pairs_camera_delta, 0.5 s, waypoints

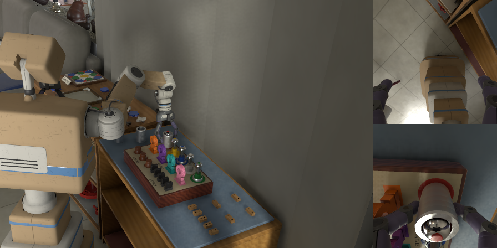R -92 74 1961, 5 96 29, 88 -18 44, 43, tips 0 -28 145, 0 31 146. L -611 -75 1865, -6 89 46, 100 8 -2, 126, tips 0 75 146, 0 -74 147. Base. Camera 1079, 6 -89 -46

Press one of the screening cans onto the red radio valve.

R: position x=+2 y=-22 z=-11 rotation rx=+5.1 ry=-1.2 rz=+3.0 grip=+19 thumb thumb_x=+0 thumb_y=-11 thumb_z=+1 index index_x=+0 index_y=+8 index_z=+1 | L: position x=+0 y=+0 z=+0 rotation rx=+0.0 ry=+0.0 rz=-0.1 | base forward=-1 left=-1 turn_left=+0.0
